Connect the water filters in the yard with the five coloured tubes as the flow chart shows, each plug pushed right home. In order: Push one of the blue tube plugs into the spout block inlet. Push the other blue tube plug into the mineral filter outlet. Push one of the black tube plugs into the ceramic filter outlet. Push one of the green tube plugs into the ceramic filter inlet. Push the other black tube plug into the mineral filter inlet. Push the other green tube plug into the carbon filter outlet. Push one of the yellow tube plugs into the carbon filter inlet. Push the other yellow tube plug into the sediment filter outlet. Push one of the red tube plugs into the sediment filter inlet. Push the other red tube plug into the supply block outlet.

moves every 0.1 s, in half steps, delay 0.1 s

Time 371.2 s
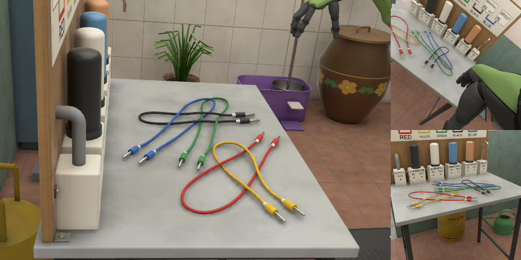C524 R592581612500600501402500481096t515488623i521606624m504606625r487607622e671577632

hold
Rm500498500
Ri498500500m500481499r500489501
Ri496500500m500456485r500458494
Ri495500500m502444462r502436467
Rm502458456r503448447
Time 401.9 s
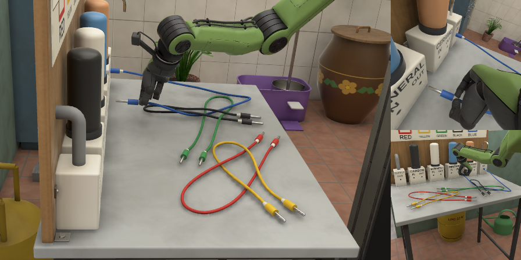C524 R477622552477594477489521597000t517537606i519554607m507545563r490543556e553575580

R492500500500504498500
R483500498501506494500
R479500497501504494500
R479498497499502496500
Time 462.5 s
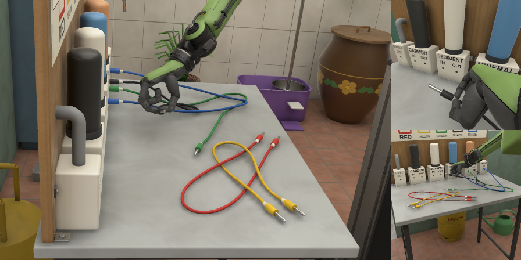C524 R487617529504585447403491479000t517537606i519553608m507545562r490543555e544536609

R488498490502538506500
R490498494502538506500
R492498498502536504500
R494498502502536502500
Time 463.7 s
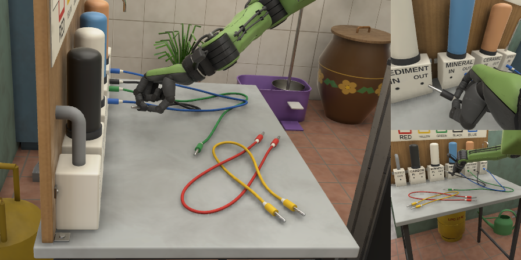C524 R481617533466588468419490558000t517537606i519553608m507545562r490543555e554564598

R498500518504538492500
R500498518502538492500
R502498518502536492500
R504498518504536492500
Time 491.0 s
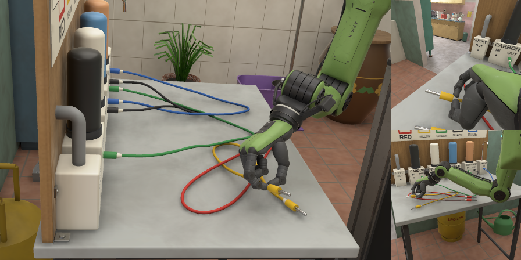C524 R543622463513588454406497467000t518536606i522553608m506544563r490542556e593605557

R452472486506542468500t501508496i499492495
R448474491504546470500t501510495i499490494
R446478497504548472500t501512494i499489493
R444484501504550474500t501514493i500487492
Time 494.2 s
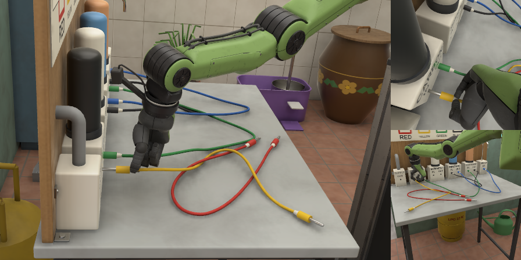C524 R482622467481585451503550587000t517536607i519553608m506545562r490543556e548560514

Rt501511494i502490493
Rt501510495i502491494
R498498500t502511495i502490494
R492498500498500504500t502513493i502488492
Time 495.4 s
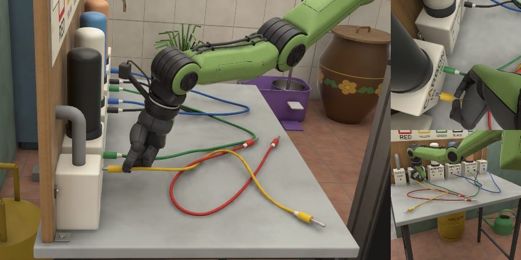C524 R477622466466577446499558582000t516536607i519553608m506545562r490543556e549567518

R466496496
R474496496496500502500
R482496498
R488498500498498502500
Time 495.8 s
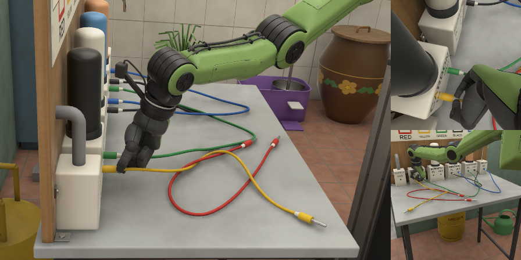C524 R475622466464575445500559581000t516536607i519553608m506545562r490543556e548566518

R496498500
R502498502500498500500
R506498502
R506500500500498500500
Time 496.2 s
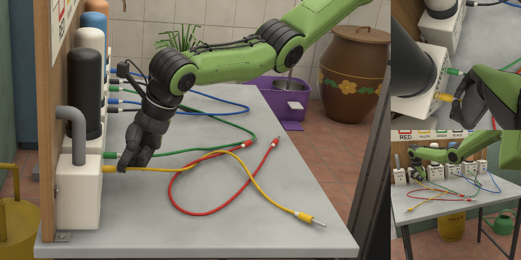C524 R475622466464575445499559581000t516536607i519553609m506545562r490543556e549568519

R504500500t503519488i504483487
hold
hold
R502500502t503517490i503485489m500499501r500500501
Rt502508495i501496494m500498504r500498504
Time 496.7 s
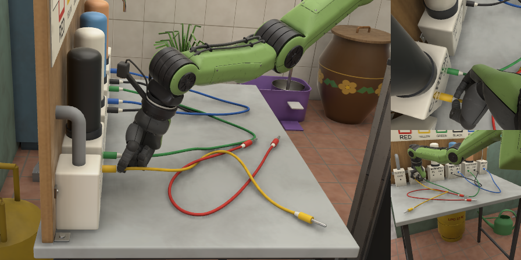C524 R475622466464575445499559581000t517536607i519553609m506545562r490543556e549568519

R500498502t501496498i499509498m500500506r500497507
Rt501492500i499514499m500499507r500499506
Rt500491501i498514500r500499506
R504498506t500493501i498513501m500500502
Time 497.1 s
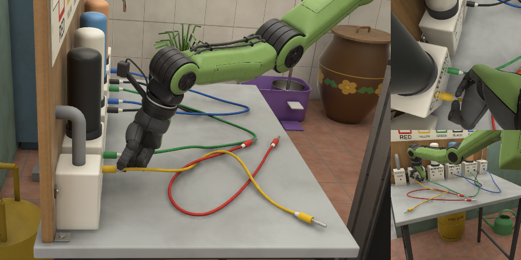C524 R475621466464575444498559581005t517531606i518560607m506544569r490541562e549568519

R512476516504496502500t500498500i498510501m500500504r500499503
R524454524508490504500i499508500m500500504
R536450522510476506500i499507500
R544460514510460508500
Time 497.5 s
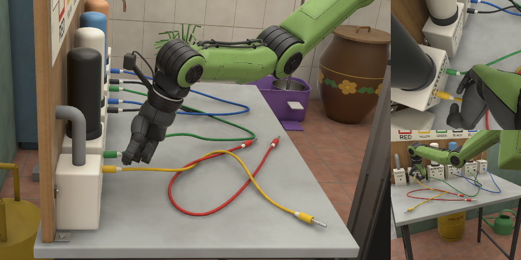C524 R478616467466576444492557582013t517528607i517568607m506543574r490540566e550572522

R548482498512448510500i500499501
R548498485512440510500i501495501
R552504481512436512500
R556502481512436514500
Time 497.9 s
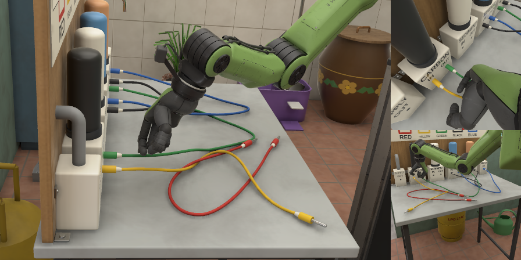C524 R489612466484579441455548576013t517528607i517569608m506543574r490540566e555580529

R558502481510436516500
R560506479510436518500
R562510477508436520500i500499500
R562508475506438520500
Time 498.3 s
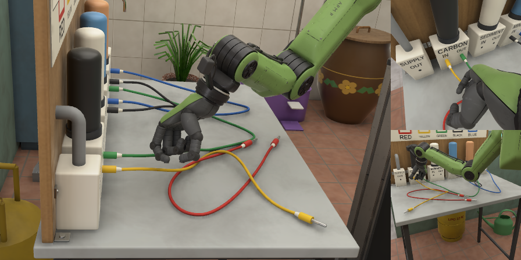C524 R502613463502583444419534548012t517528607i518567608m506543574r490540566e561588535

R564506475508438522500
R566506475508438522500
R564508475510442522500
R562508477510444522500
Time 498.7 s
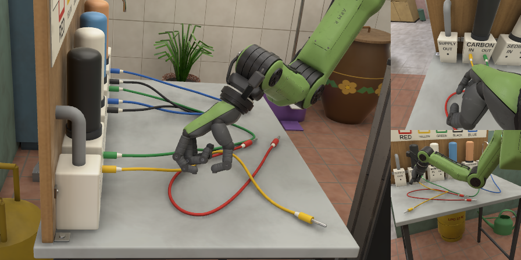C524 R516615458512587453402517507012t517528607i518566608m506543574r490540566e570595539

R554506481508452520500
R544504486506464516500
R526502490502480508500
hold
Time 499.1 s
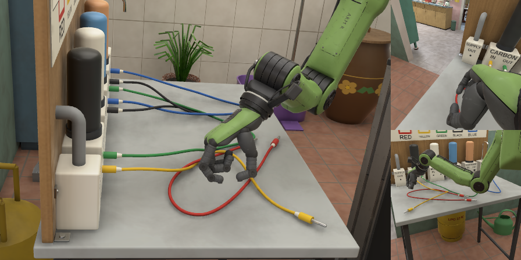C524 R526616455513592463403505477012t517528607i518566608m506543574r490540566e577598540

hold
hold
R502500500500500500500 B500500505
B502500518
R502500498 B504500536
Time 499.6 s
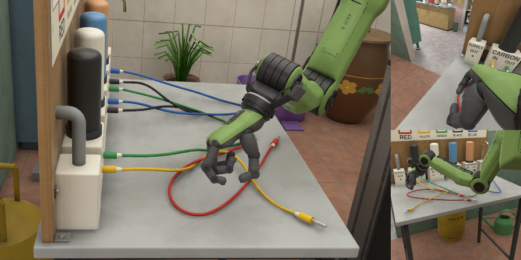C524 R527616454514592463403504475012t517528607i518566608m506543574r490540566e578599539

B506500550
B506500559
R500500498 B506500561
B506500556
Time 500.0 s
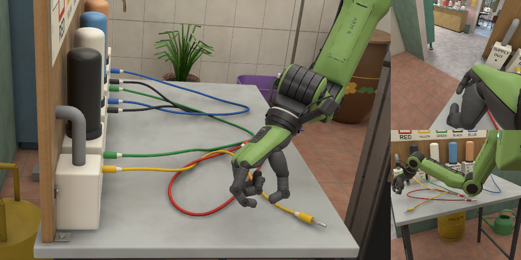C524 R541616435519592465408504462012t517528607i518566608m506543574r490540566e580599527

R502498500500500500500 B505500545
B503500528
R500500502 B499500509
B488500492
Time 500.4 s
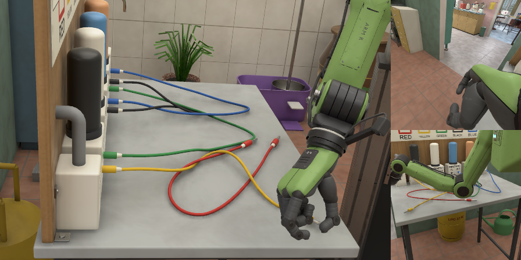C524 R558616419524592468414505450012t517528607i518566608m506543574r490540566e583599515

R499498504 B472501480
B459501472
R502494511 B452501469
B452501468
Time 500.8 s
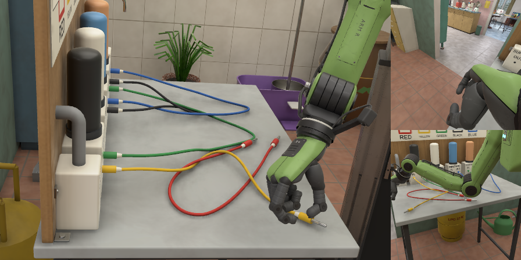C524 R553617434522592467411505454012t517528607i518566608m506543574r490540566e584599529

B460501472
R499500496 B474500482
R499502494
R499504492
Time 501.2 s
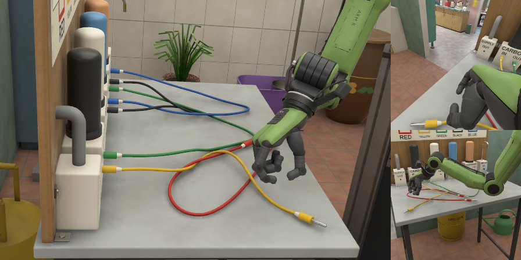C524 R550616460519592465408504462012t517528607i518566608m506543574r490540566e588599551

hold
hold
hold
hold
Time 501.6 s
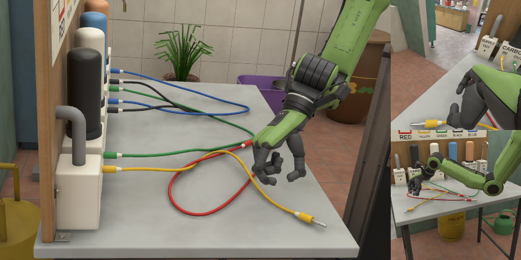C524 R550616459519592465408504462012t517528607i518566608m506543574r490540566e588599551

hold
R520520503501488504500
R541538508503478508500
R549542509503474508500
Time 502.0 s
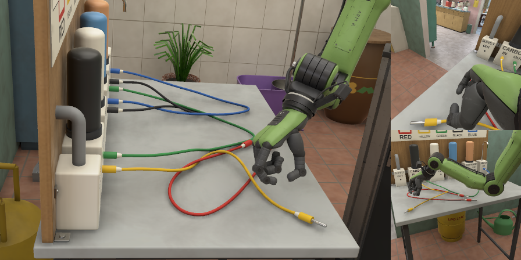C524 R551618460519592466409503459012t517528607i518566608m506543574r490540566e589599552

R544536506503476508500
R526524503501486506500
R510508501
hold
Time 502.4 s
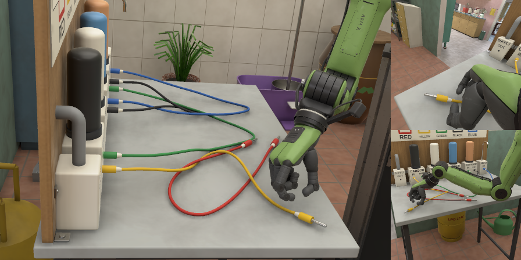C524 R559626461518594471417499445012t517528607i518566608m506543574r490540566e596602556

hold
hold
hold
R500500498500500500500
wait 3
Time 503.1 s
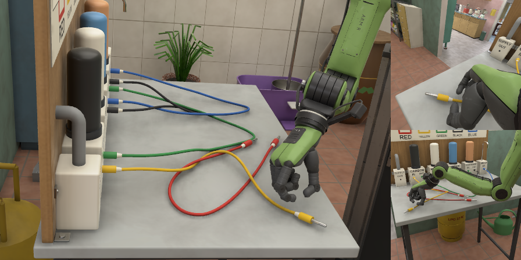C524 R560626461519594471417499444012t517528607i518566608m506543574r490540566e596602556

R499508490500500498500t500501499i500498499
R498518482t500505498i500494498m500500498r500500498
R498526484500500498500t500501499i500498499m499500500r500501500
R497528490t501506498i501495498m500500498r500500498
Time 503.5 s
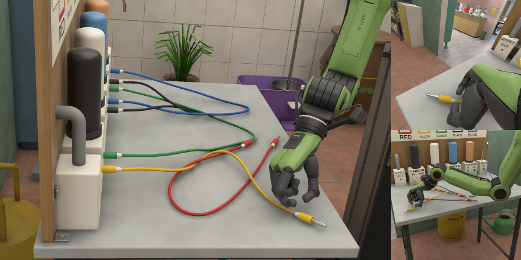C524 R560628459520594471417500444008t517530605i518563607m506543573r490540565e596602554

R499524494t500499501i500500501m500500501r500500501
R500518498498500500500t500503499i500496499m500500499r500500499
Rt500498501i500502501m500500502r500500501
Rt500499501i500502501r500500501
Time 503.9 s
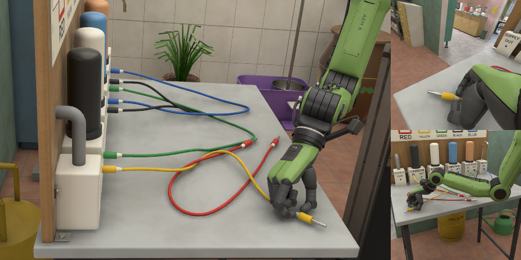C524 R560633458520593470417500444004t518532605i518561607m506543573r490540565e597602554

hold
hold
Rt500504500i500496500
Rt500505500i500495500
Ri500495500
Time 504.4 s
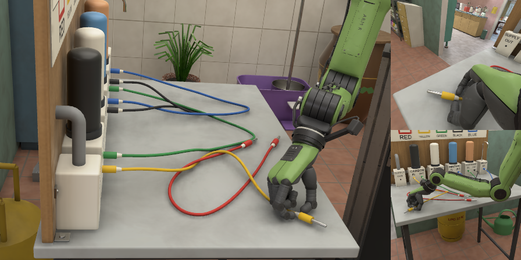C524 R560633458520593470417500444006t518531606i518563608m506543574r490540566e597602554

Ri501495500
Ri501495500
Rt500497499i500499499
Rt501504497i501494496m500500498r500500499
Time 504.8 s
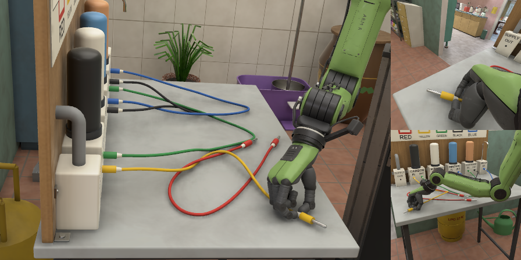C524 R560633458520593470417500444000t518536606i519556608m506543574r490540566e597602554

Rt501512493i502488492m500500497r500500497
R500498500t502517491i503485490m500500497
R500488500496502499500i503486491m500500497r500500497
R500474500492504501500i502485491m500500497r500500497
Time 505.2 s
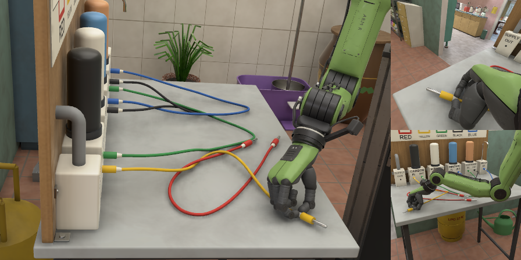C524 R560633458520593470417500444000t518536606i520555607m506543572r490540564e597602554

R500462500482506500500m500500497
R502456500476508501500t502516490i503484490m500500497r500500497
R502470502482506500500t502517490m500500497r500500497
hold
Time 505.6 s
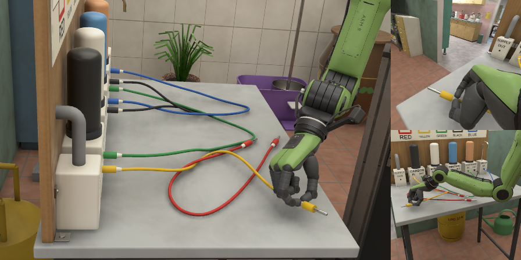C524 R559625457518589458415493448000t518536606i519554608m506543568r490540561e597603558

Ri503484489m500500497r500501497
hold
R496496501500502498500
R476484515503512494500t502517489i504483488m500501498r500501499
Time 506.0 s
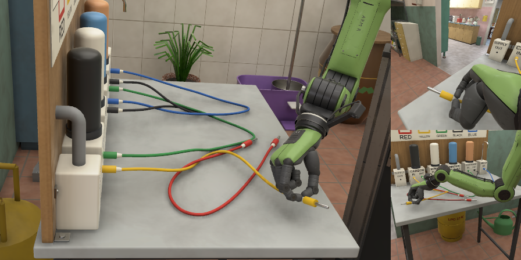C524 R560624457518588456414492450000t518537606i519554609m506543565r490541557e597603559

R451470532504526488500
R435468546504538484500
R428474553506544483500
R424480556509550481500
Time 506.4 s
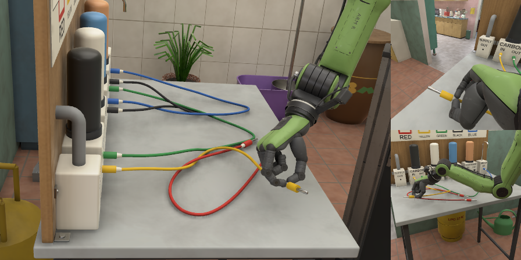C524 R551619463517587454406500466000t518537606i519554609m506544563r490542556e590602561

R421486558508552483500
R421492558510554485500
R423496560512554485500
R425498560512554487500
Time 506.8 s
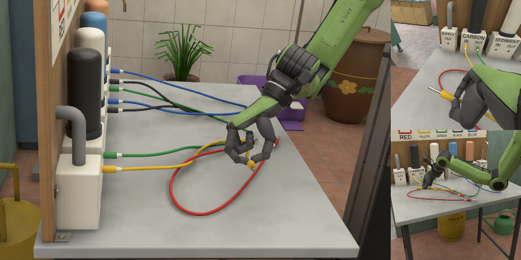C524 R534616476511588454401514504000t518537606i519554609m506544563r490542556e577597563

R427502561512554489500
R429502561511554491500
R431502561511554493500
R433502560509554495500
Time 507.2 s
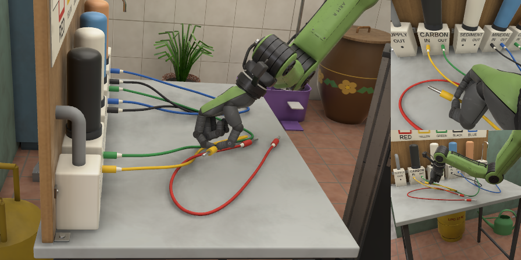C524 R518616489500591459413520544000t518537606i519554609m506544563r490542556e568591563

R435502560506556497500
R439498560506556499500
R441498561506556499500
R441498561506556501500
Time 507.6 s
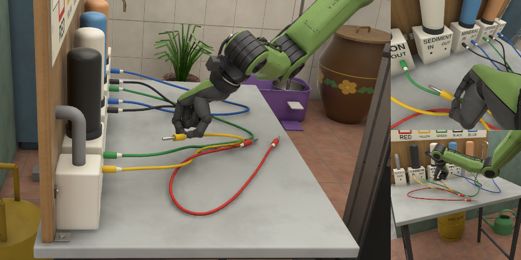C524 R504617501487593466439520577000t518537606i519554609m506544563r490542556e561585561

R442500559506554501500
R443506551506552497500
R442514543505546493500
R448520525501530490500
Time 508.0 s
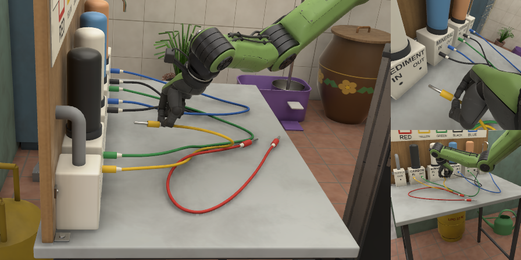C524 R491617514477595478476517596000t518537606i519554609m506544563r490542556e554578557

R458522510497514492500
R478512501499504496500
hold
R502500500500500500500
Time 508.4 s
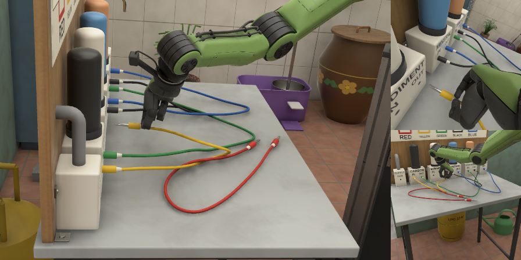C524 R482621517480596480491518598000t518537606i519554609m506544563r490542556e550570550

hold
hold
hold
hold
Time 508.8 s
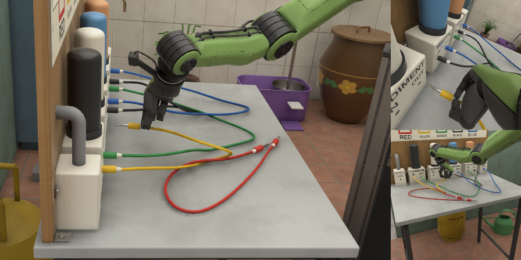C524 R482622517480596480492518598000t518537606i519554609m506544563r490542556e550570550

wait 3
R490498499500494498500
R482498498499490494500
R478498499497492494500
R478500499497494495500
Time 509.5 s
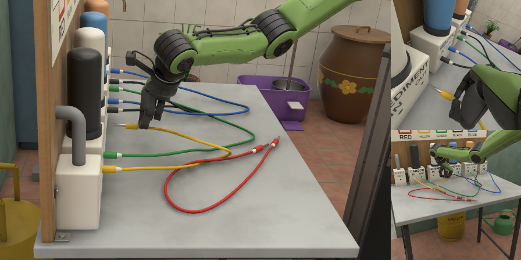C524 R480621517483596479488519598000t518537606i519554609m506544563r490542556e549569548

R480500499496498499500
R484498498496500501500
hold
hold
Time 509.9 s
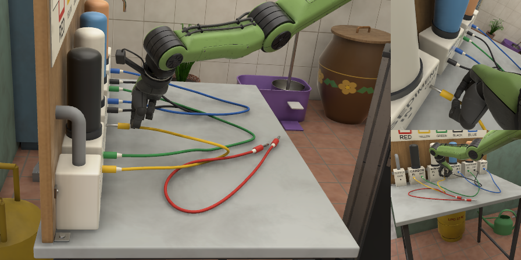C524 R476622517485596476487522597000t518537606i519554609m506544563r490542556e547564546

R500500500
hold
R498498500
R494496499497500504500
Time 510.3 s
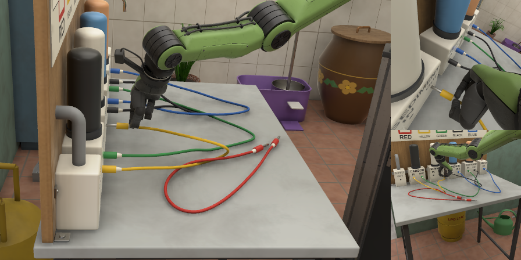C524 R476622517485596476486522597000t518537606i519554609m506544563r490542556e547564546

R488496498497502510500
R486498498494504515500
R482496498493504519500
R482498498491504519500
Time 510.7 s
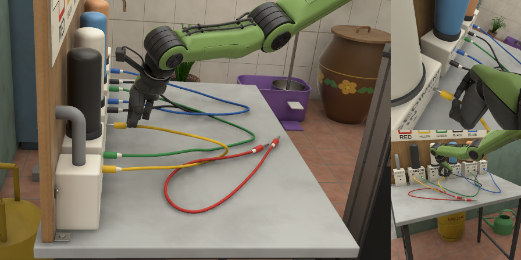C524 R474621516479594474486523596000t518537606i519554609m506544563r490542556e547565548

R482500498491504519500
R478498497492504517500
R474498497490504513500
R472498496493502507500
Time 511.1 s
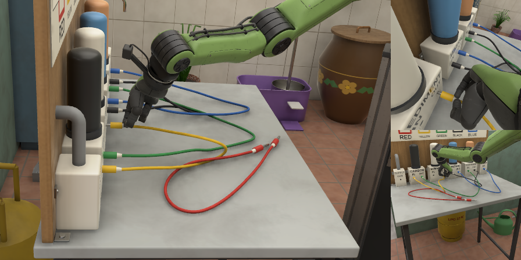C524 R471621516466589470486527595000t516537606i518555610m506544563r490542556e549569551

R476496497495500503500
R482496498
hold
R490498499
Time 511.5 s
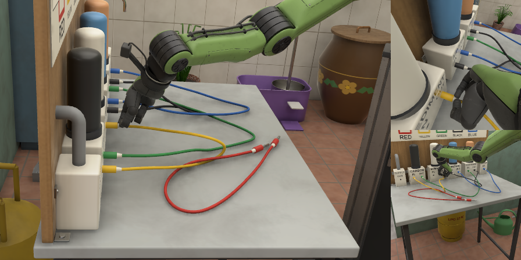C524 R469621516463587468487529595000t516538606i518555610m506544563r490542556e548568551

R498498500502500502500
R502498502
R506498503502498500500
R508498501
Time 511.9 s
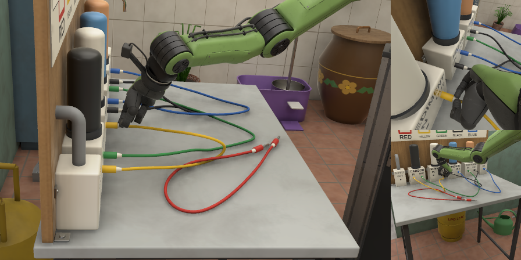C524 R469621516463587469487529595000t516537606i518555610m506544563r490542556e549570552

hold
hold
R502498500t502517490m500501500r500501500
R500498500t502511494i503489491m500500502r500500502
